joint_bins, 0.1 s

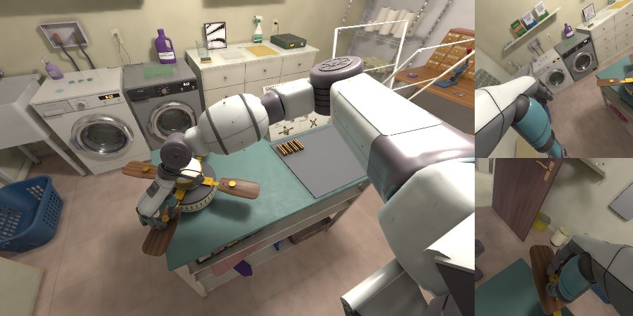R joints 102 34 -108 114 100 -41 -37, 494 67 121, 1 0 -100, -28 96 -1, 13, tips 21 40 153, 34 73 154, 9 75 154. L joints 15 84 45 125 90 -98 31, 454 477 558, 0 0 -100, -100 0 0, 119, tips 21 14 152, 30 -130 154, 6 -130 154. Torso joints 526. Base. Head -25 46. Camera 153 -34 682, 63 -29 -72, -42 -91 0

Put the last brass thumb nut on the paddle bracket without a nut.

127 131 129 135 98 130 170 1 128 128 128 128 128 128 128 128 128 128 128 128 128 128 128 128 255 128 128 128 128 128 128 128 128 128 128 128 128 128 128 128
